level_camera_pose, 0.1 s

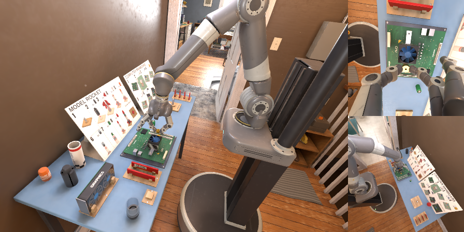R -24 541 679, -4 100 1, -98 -4 21, 14, tips 0 -20 175, 30 94 177, 0 17 177, -30 94 176. Base. Camera 672, 6 55 83, 99 -11 0
R494635420496600501402496521014t500500500i500500500m500500500r500500500 B500500500

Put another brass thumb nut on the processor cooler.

R490637408496600500400496494000t500510496m500484494
